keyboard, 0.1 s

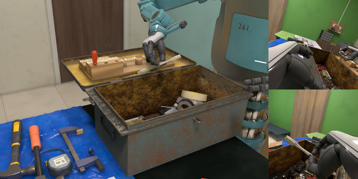R 85 335 818, 20 77 -61, -68 -34 -65, 0, tips 18 36 106, 19 53 107, 7 45 62. L 357 316 683, -60 39 70, 79 12 61, 96, tips 15 12 123, 21 -106 124, 4 -106 125. Base. Camera 1321, 1 45 89, 100 -2 0

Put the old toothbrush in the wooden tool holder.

R> a1 r1 w1 e1
